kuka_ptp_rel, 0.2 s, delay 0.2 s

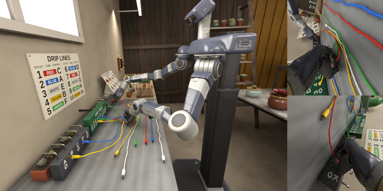R joints 47 66 -76 40 106 -55 -132, 677 -360 34, 67 -13 -73, 0 99 -17, 0, tips 19 35 106, 20 53 108, 7 45 62, -10 42 56, -22 42 51. L joints 44 50 -96 92 52 -38 -51, 514 28 3, 56 0 -83, -1 100 -1, 0, tips 18 -38 106, 21 -52 108, 6 -43 72, -10 -40 64, -21 -39 58. Torso joints 561. Base. Camera 366 846 458, 3 -95 -30, -100 -2 -4

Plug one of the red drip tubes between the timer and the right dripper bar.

R: PTP_REL {A1 -0.02, A2 0.00, A3 0.01, A4 -0.05, A5 0.02, A6 -0.01, A7 -0.03}
R: GRIP(0.6)
L: PTP_REL {A1 -0.06, A2 0.04, A3 0.05, A4 0.01, A5 0.00, A6 -0.04, A7 0.05}
L: SET_middle({middle_x 0.0, middle_y 0.0, middle_z -1.8})
L: SET_ring({ring_x 0.0, ring_y 0.1, ring_z -1.0})
L: SET_little({little_x -0.7, little_y 0.0, little_z -1.2})
